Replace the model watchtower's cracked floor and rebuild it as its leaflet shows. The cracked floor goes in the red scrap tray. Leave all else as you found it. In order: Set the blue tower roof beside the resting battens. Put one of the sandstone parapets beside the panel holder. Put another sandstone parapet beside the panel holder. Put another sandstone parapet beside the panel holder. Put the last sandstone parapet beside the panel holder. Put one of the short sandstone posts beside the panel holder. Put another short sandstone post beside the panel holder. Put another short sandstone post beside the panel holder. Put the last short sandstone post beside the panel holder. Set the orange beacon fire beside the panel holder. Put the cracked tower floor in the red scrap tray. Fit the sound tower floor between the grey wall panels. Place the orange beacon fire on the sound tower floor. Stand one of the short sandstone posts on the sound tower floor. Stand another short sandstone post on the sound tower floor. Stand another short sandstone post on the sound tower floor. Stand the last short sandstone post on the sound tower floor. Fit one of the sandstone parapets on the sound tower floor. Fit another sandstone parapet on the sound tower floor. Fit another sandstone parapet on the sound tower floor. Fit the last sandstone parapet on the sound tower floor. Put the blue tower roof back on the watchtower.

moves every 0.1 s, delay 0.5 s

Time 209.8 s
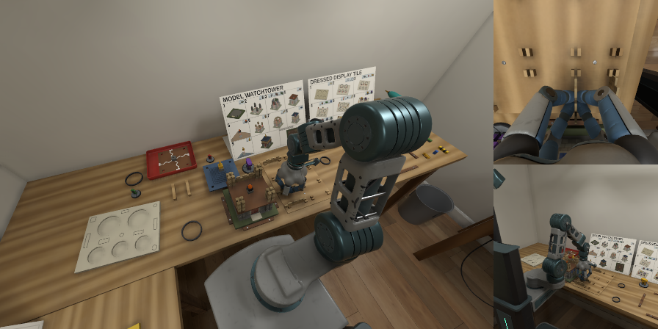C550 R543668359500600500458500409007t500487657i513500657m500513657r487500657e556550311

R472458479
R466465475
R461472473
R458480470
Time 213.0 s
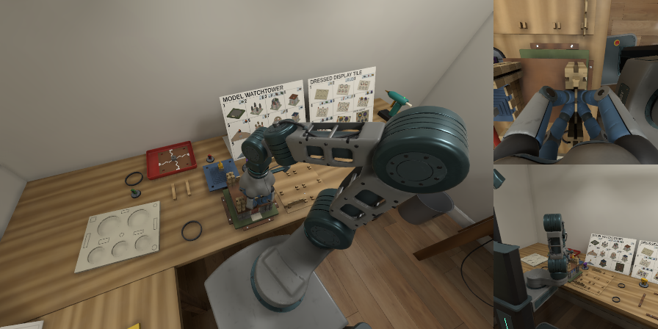C550 R508647334500600500459500409006t500487657i513500657m500513657r487500657e561548298

Rt500501499i498500499m500498499r502500499
Rt500499500i501500500m500501500r499500500
Rt500497500i503500500m500503500r497500500
Rt500495500i505500500m500505500r495500500
Rt500492500i508500500m500509500r492500500
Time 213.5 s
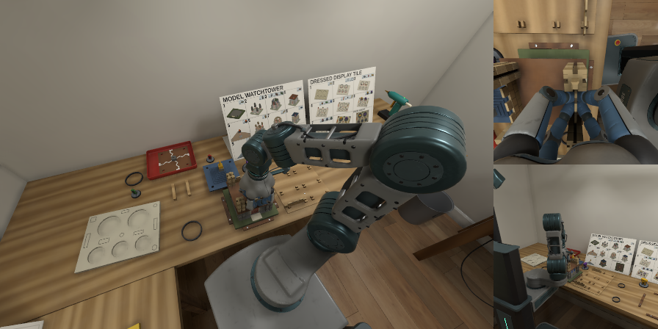C550 R508649334500600500459500409007t500487657i513500657m500513657r487500657e560548298

Rm500507500r493500500
Ri504500500m500504500r496500500
Ri501500500m500501500
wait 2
R500491500
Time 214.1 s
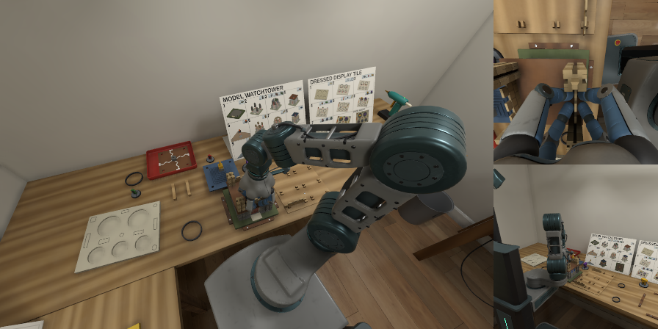C550 R508649334500600500459500409021t500480657i520500657m500520658r480500657e560548298

R500480500
R502467501
R507459502
R520460505
R534468509
R545485511
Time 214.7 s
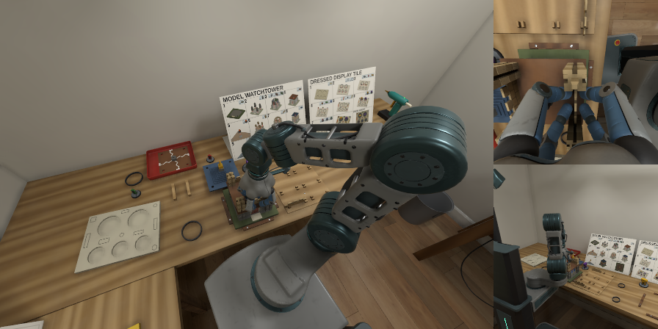C550 R508647334500600500459500409026t500478657i522500657m500522658r478500657e561548297

R550503512
R549518512
R546527511500501499500
R541536510
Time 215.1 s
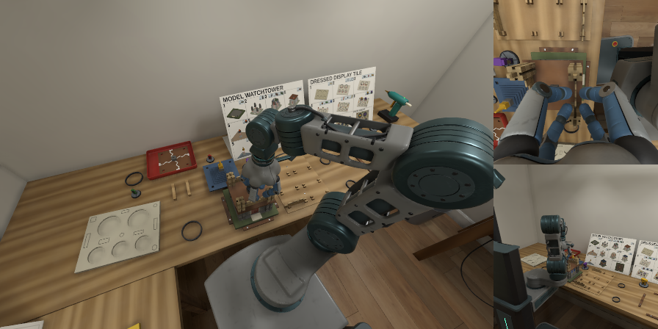C550 R512632335499600501459500409026t500478657i522500657m500522658r478500657e568549291

R535542508
R526546506
R518546504
R510538502
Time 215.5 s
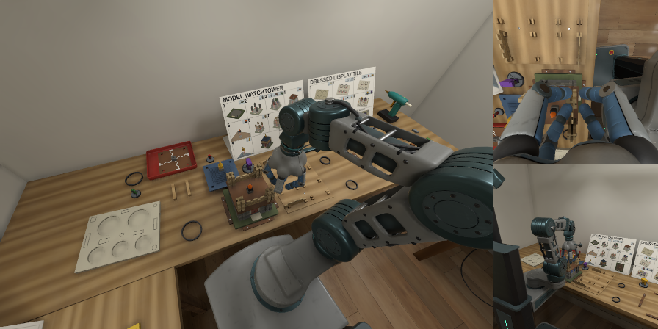C550 R532631340499600500459499409026t500478657i522500657m500522658r478500657e568550280

R504527501
R501515500
R500506500e501502503
Re501502499
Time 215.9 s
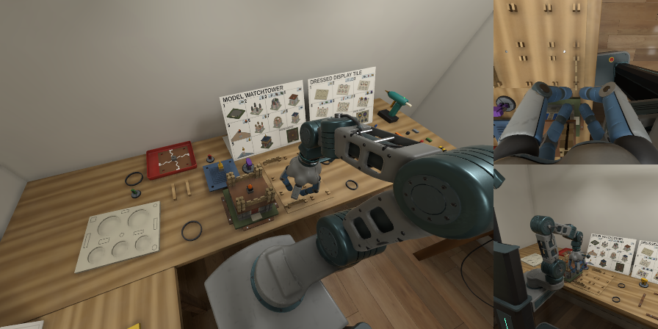C550 R546648344499600499458499409026t500477657i522500657m500522658r478500657e563549283

hold
hold
hold
R500510499t500504500i496500500m500495500r504500500
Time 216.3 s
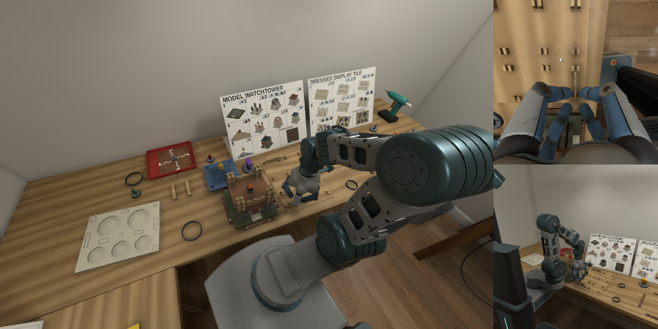C550 R549660344500600500458499409026t500477657i522500657m500522658r478500657e561548291

R500521500500501500500
R500523501t500504500i496500500m500495500r504500500
R501518500t500504500i495500500m500495500r504500500
R500510500t500504500m500495500r504500500e500504507
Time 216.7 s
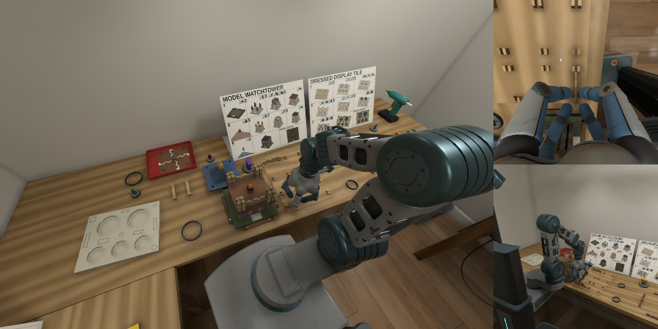C550 R549660344500600500458500409026t500477657i522500657m500522658r478500657e562548290

Rt500504500i495500500m500495500r504500500
R500500499t500504500i495500500m500497500r505500500
Rt500499500i495500500m500500499r500500501
Rt500502499i496500498m500494497r504500498
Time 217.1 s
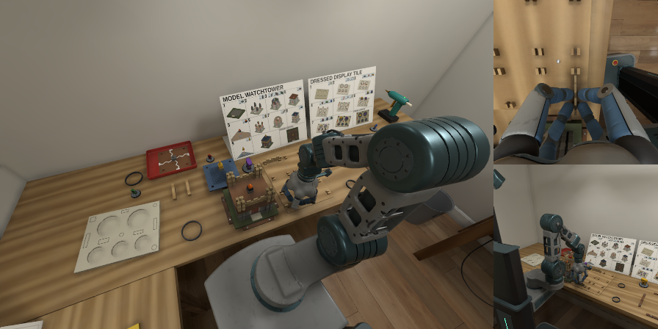C550 R549666344500600500457500410018t500481657i519500657m500518658r481500657e560548296

Rt500506497i491500495m500488494r509500495
R500499500t500509495i487500492m500485492r514500492
R500490500
R500481500500501500500m500487493r512500493
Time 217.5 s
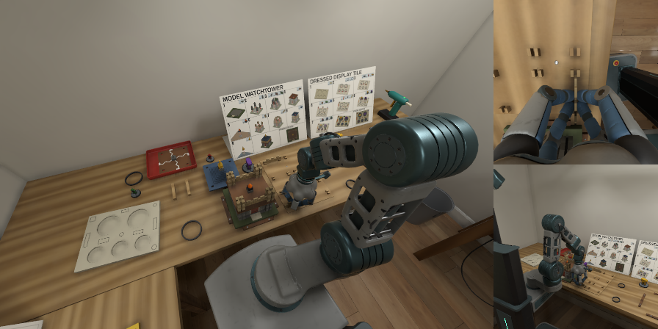C550 R549669344500600500457500410010t500485658i514500658m500514658r485500658e560549298

R499476500500506500500
R499476501500512500500
R497476501499517500500t500507497
R496477501499519500500
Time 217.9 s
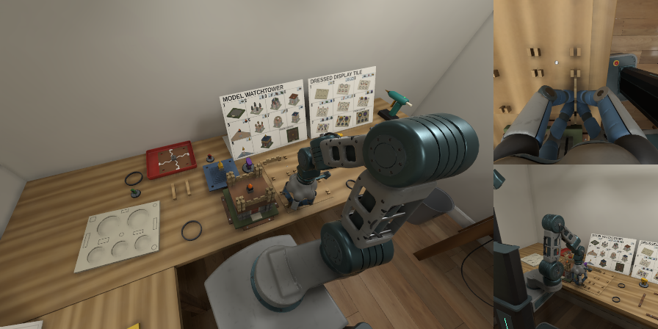C550 R549669344500600500457500410007t500486657i512500657m500512657r486500657e560549298

R493478502499520500500
R492479502500520500500
R490479503500520500500
R489480503499520500500
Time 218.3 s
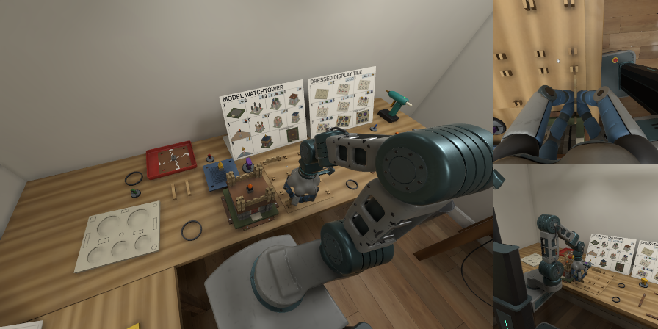C550 R549660344500600501449500414007t500487656i512500657m500512657r487500657e562548290

R487481503499519500500
R486482503500519500500
R485482503500520500500
R484483504499520500500
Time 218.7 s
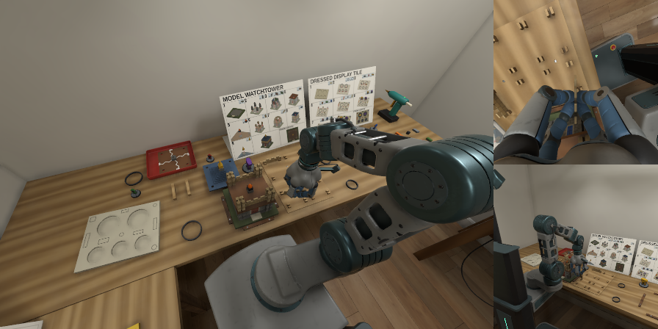C550 R546650345500600500427500432007t500486656i512500657m500512657r487500657e563548285

R483485505499520500500e496497507
R482486505500520500500
R481487503500520500500
R480488505500520501500
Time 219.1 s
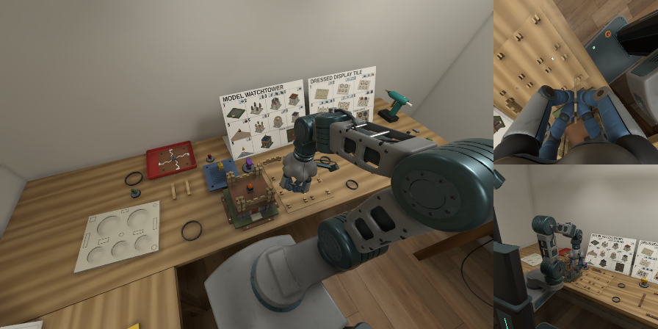C550 R541642346500600500410500456007t500486656i512500657m500512657r487500657e564548283

R480489505500520501500
R480490504500520500500
R479492505499519500500
R479493506499519500500
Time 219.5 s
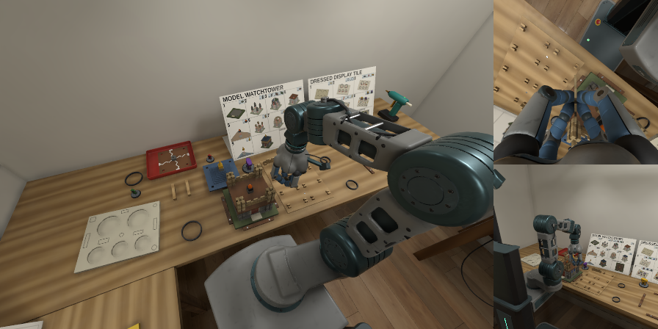C550 R534635348501600500401501484007t500487656i512500657m500512657r487500657e563548286

R481495505500518500500
R483500504500515500500m499488494
R489507502500510501500
R495511501
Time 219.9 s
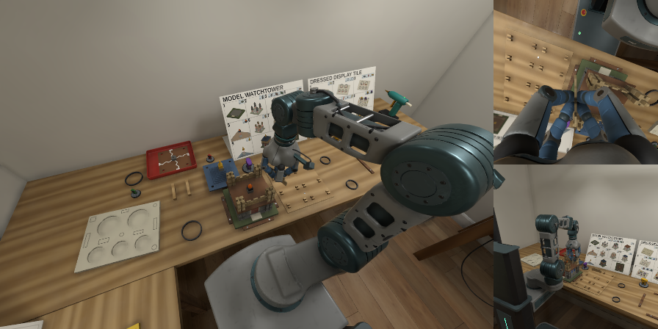C550 R525630350500600500401500514007t500487656i512500657m500512657r487500657e562548290

R500508500
R501503500500500500500
R500501500
hold
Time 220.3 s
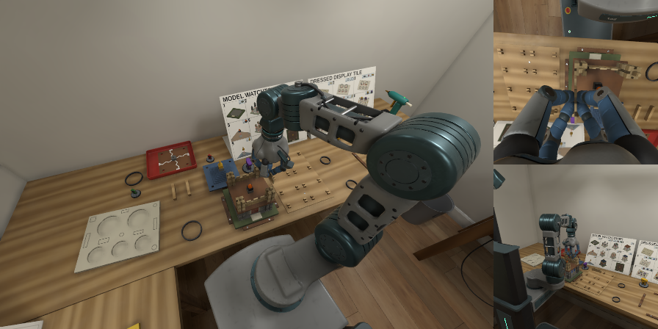C550 R517628352501600499408501539007t500487656i512500657m500512657r487500657e559548295

hold
hold
hold
R500503499
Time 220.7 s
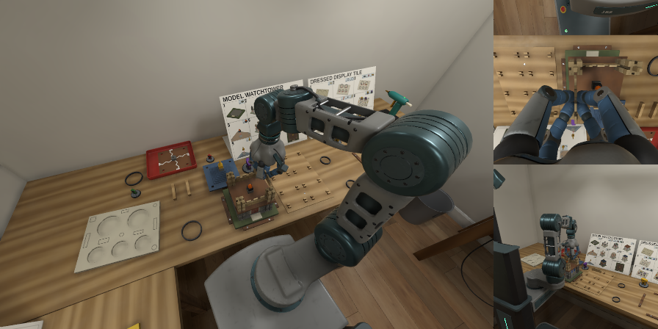C550 R516631352500600500409500542007t500487656i512500657m500512657r487500657e558548296

R500507498
R500508499
R500507500501500500500
R500512500
R500518500i488499492m499488494
R500525500
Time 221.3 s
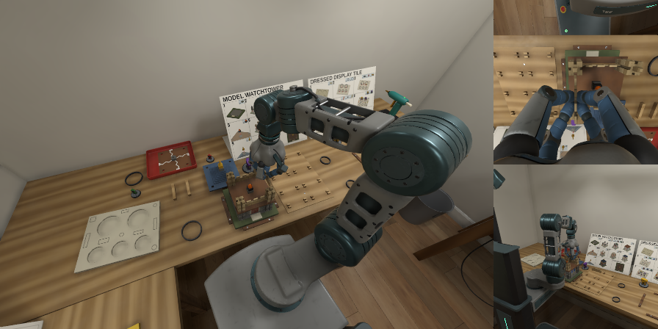C550 R516632352500600500409500542007t500487656i512500657m500512657r487500657e558548296

R500527500
R500521500
R500513500
R500506499
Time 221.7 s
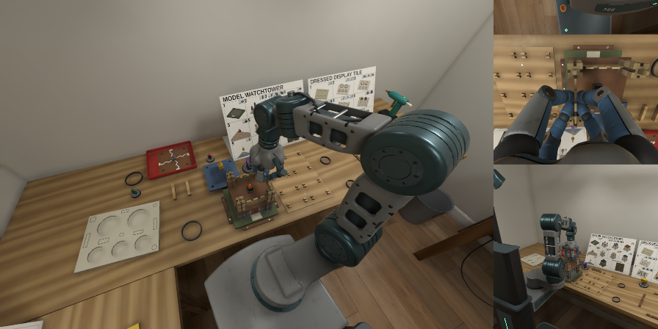C550 R516636352500600500409500542007t500487656i512500657m500512657r487500657e557548297

hold
hold
hold
Rt500503498i494500497m499494497r506500497
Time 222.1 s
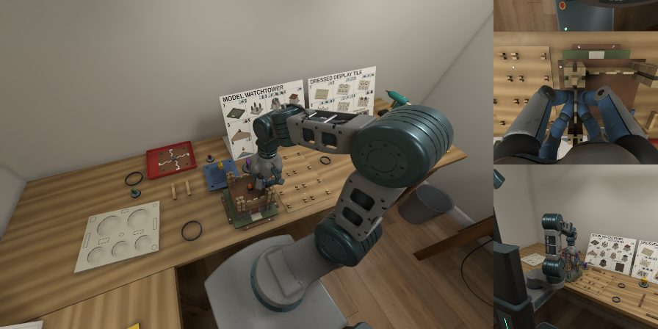C550 R516646352500600500409500542007t500487656i512500656m500512657r487500657e555549300

Rt500499500i499500500m500499500r499500500
Rt500498500i502500500m500502500r498500500
Rt500496500i504500500m500504500r496500500
Rt500493500i507500500m500509500r494500500
Rt500493500i508500500m500509499r493500500
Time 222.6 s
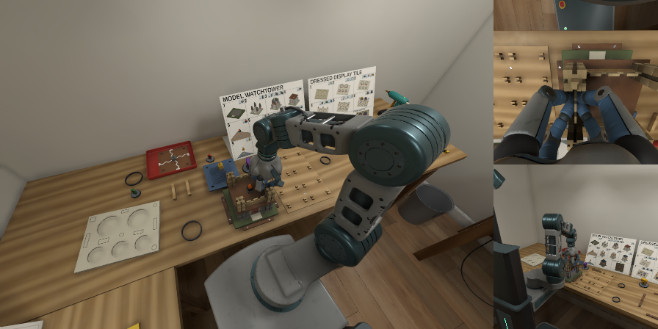C550 R516648351500600500409500542007t500487656i512500656m500512657r487500657e555549300

R500500501t500496501i505500501m500506500r496500501
Rt500499501
Rm500500501
hold
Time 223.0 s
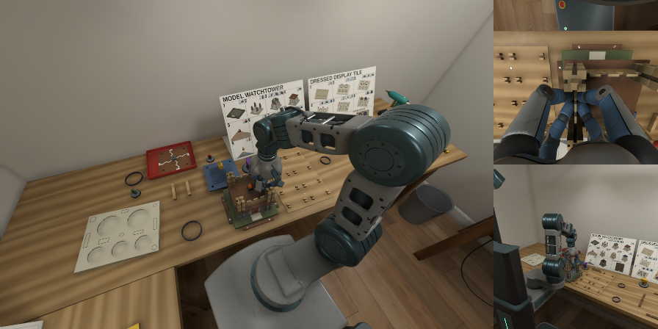C550 R516648351500600500409500542013t500483656i515500657m500515657r483500657e555549301

hold
hold
R500491500
R500481500500499500500
R500473500500495500500
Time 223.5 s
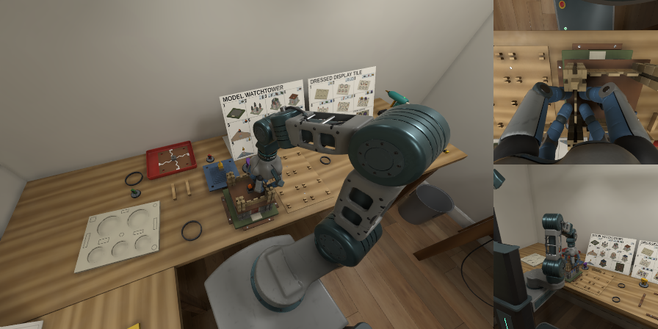C550 R516648352500600500409500542025t500478658i522500658m500522658r478500658e555549301

R501470502500490500500
R502471508499485500500
R504476514499481500500
R506484521500480499500
R508491525500481499500
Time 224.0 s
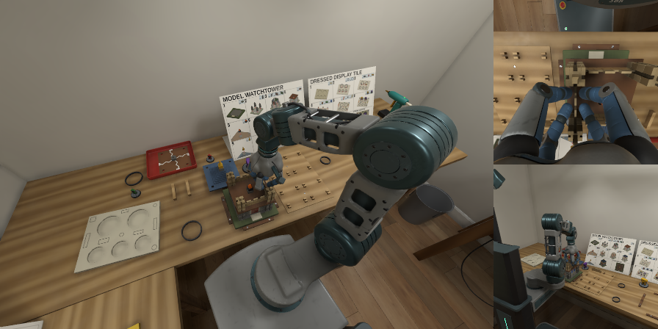C550 R516643352500600501409500541025t500478658i522500658m500522658r478500658e556548299

R508498528500481500500
R508503529500481500500
R508507528501480500500
R508509527501480499500
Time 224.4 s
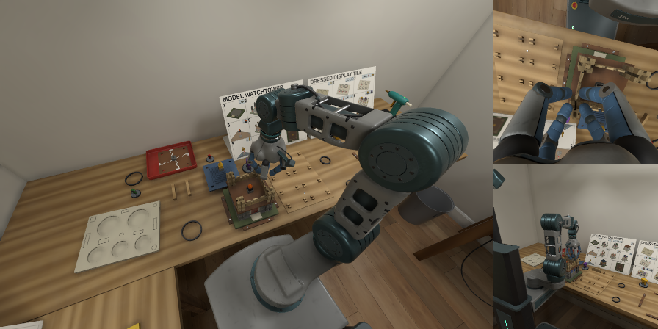C550 R518631356499600500402499519025t500478658i522500658m500522658r478500658e558548298

R508511526501481499500e494507519
R508513526501481500500e495508520
R508514525501481500500e495508521
R507515525501481500500e496508520
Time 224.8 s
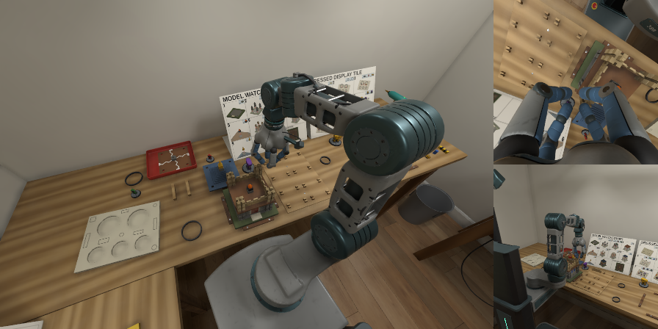C550 R521631367500600499400499490025t500478658i522500658m500522658r478500658e554549305

R507516524501481500500
R508517523501481500500
R507518523500481500500
R506518523501480500500
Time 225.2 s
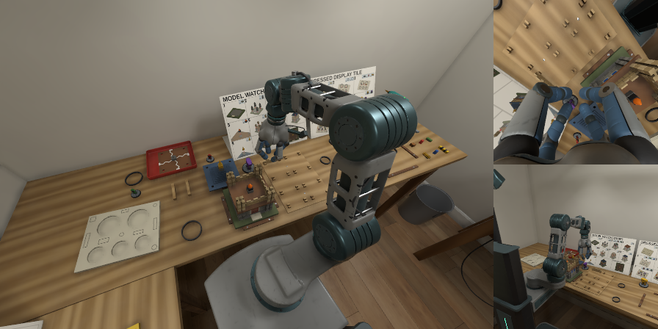C550 R525635379500600500407500462025t500478658i522500658m500522658r478500658e551551314

R507519522501480500500
R507521520501481500500
R505522518501482500500
R504522515501483500500
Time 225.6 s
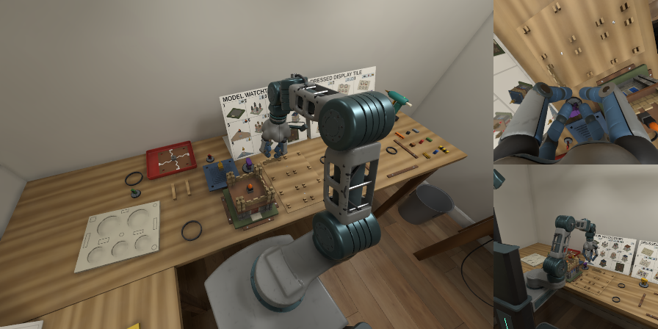C550 R528643389500600500422500438025t500478658i522500658m500522658r478500658e550555323

R503519510501487500500
R502516504500492500500
R500509501
R499504500
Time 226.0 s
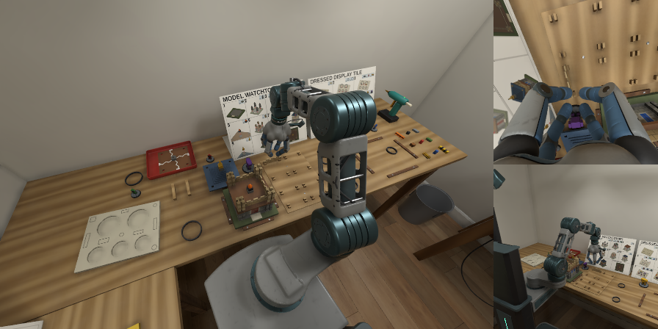C550 R531651398500600500443499418025t500478658i522500658m500522658r478500658e549559332

hold
hold
hold
R500511500501500499500t500505500i495500500m500494500r506500500
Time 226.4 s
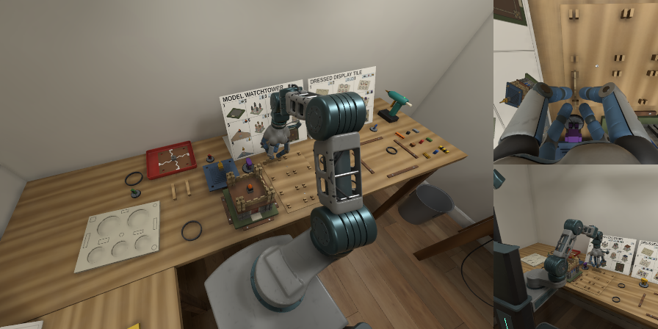C550 R532659401500600499457499410025t500478658i522500658m500522658r478500658e548563338

R500521500
R500524500t500505500i495500500m500494500r506500500
R500519501t500505500i495500500m500494500r506500500
R500511500t500505500i495500500m500494500r506500500
Rt500505500i495500500m500496500r506500500
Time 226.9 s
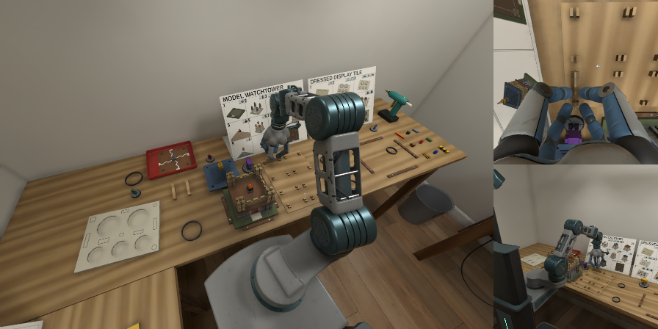C550 R531659401500600500457500410025t500478658i522500658m500522658r478500658e548563338

Rt500502498i497500498m500495497r504500497
Rt500505497i492500495m500490494r509500494
Rt500508495i487500492m500485491r514500491
Ri487500493r515500492
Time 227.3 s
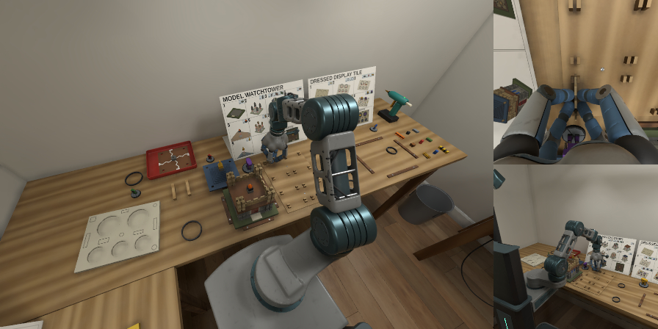C550 R532668402501600500457501410012t500484658i516500658m500515658r485500658e547566341

R500498500
R500490500
R500480500500501500500
R500471499500506500500
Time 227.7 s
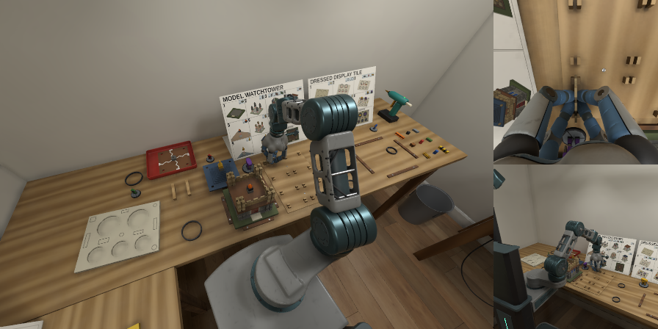C550 R532669402500600501457501410008t500486657i514500657m500513658r487500658e547566342

R498466497499512500500e503491487
R495463493499517500500
R492463489500519500500
R489466484500520500500
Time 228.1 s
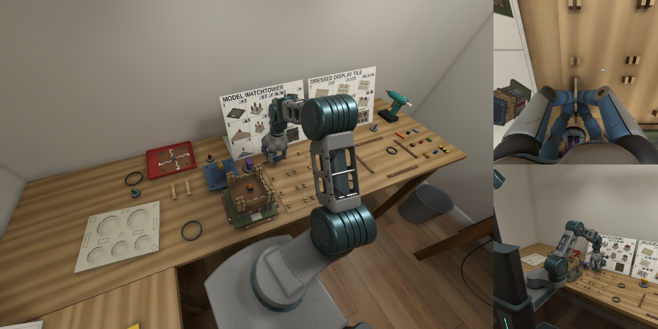C550 R532667402500600501457501410007t500487657i513500657m500513657r488500657e547566341

R486469480499520500500
R484472477499519500500
R483475475500519500500
R481479473500520501500
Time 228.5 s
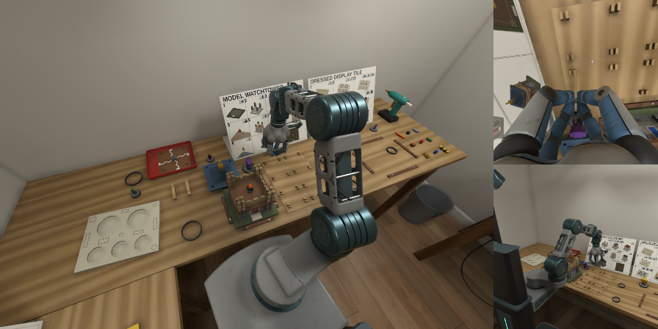C550 R531654400500600500444500417007t500487657i513500657m500513657r488500657e548561335

R480481471499520501500
R479484470499520500500
R478486469499520500500
R478488468499520500500
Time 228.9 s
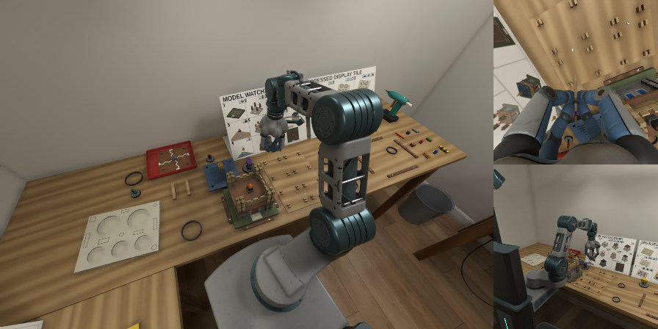C550 R525640392501600501422501437007t500487657i513500657m500513657r488500657e548555326

R479490468499520500500
R478492468499519500500
R477494468499519501500
R477495468499520501500
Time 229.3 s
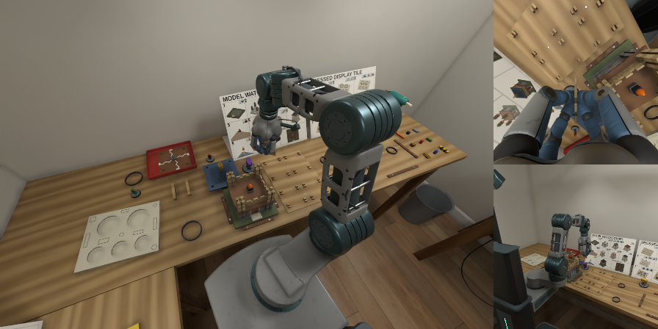C550 R517632380500600501407501463007t500487657i513500657m500513657r488500657e548551316

R477497467499520500500
R477499467499520500500
R478501468500520500500e499500493
R480504471500518501500e498501494
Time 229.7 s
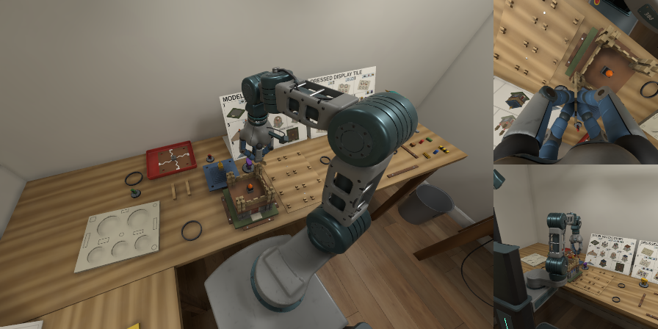C550 R508627367501600501400501491007t500487657i513500657m500513657r488500657e549549309

R483507475499515501500e497501497
R489512486499510501500
R495514495
R499510499
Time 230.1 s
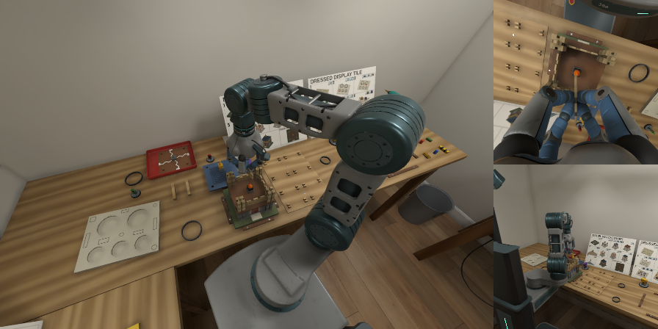C550 R498626353501600501402501520007t500487657i513500657m500513657r488500657e551548305

R500504500499500500500
hold
R500500500
hold
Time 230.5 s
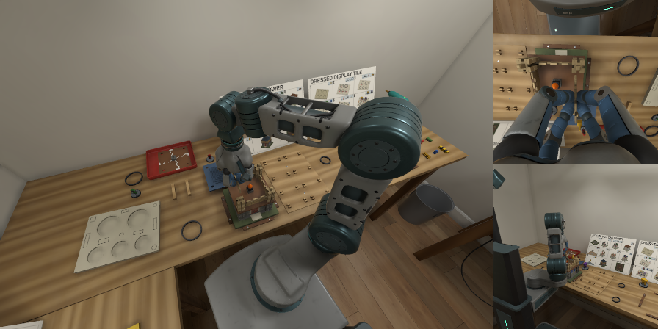C550 R491629343501600501409500541007t500487657i513500657m500513657r488500657e550548304

hold
hold
R500504500
R499507501
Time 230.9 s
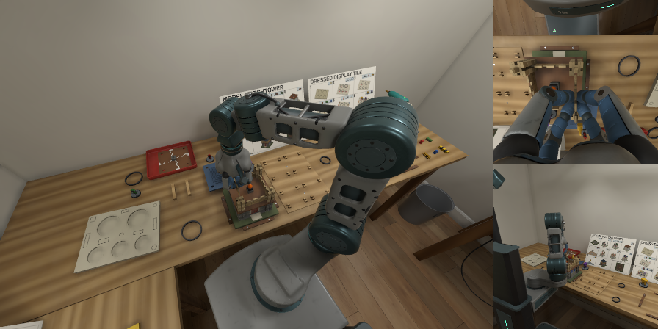C550 R491631342500600500409500542007t500487657i513500657m500513657r488500657e549549304

R499508501
R500508500
R501512499501500501500
R500518500
R500524500
R500527500
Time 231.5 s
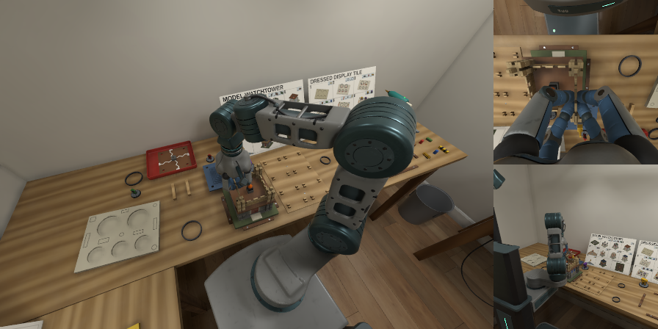C550 R490633343500600500409500542007t500487657i513500657m500513657r488500657e549549305

R500522500
R500513500
R500506500
hold
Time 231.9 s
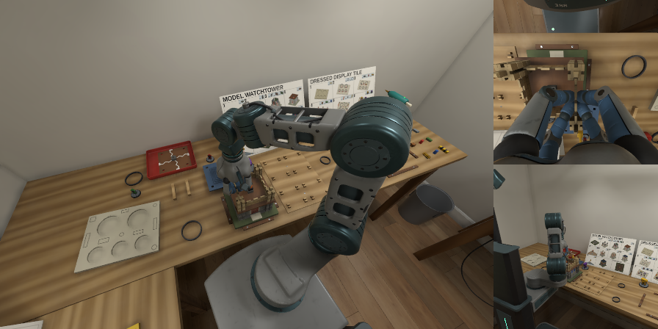C550 R490640343500600501409499542007t500487657i513500657m500513657r488500657e547549305

hold
Rt500505497i491500495m500489494r510500494
Rt500502499i497500498m500496498r504500498
Rt500499500i501500500m500501500r499500500
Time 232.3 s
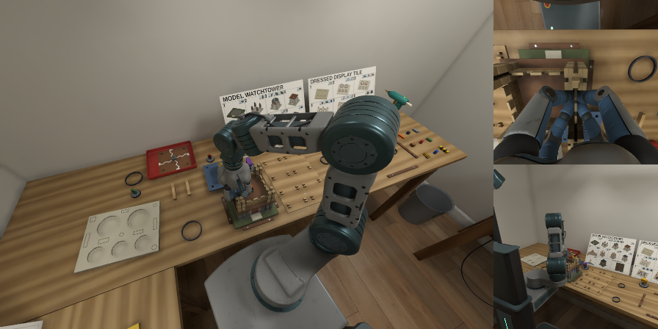C550 R490648342500600501409499542007t500487657i513500657m500513657r488500657e545550307

Rt500497500i503500500m500503500r497500500
Rt500495500i505500500m500505500r495500500
Rt500491500i508500500m500509499r491500499
Ri508500501m500508500r492500500
Rt500497501i504500501m500504500r496500500
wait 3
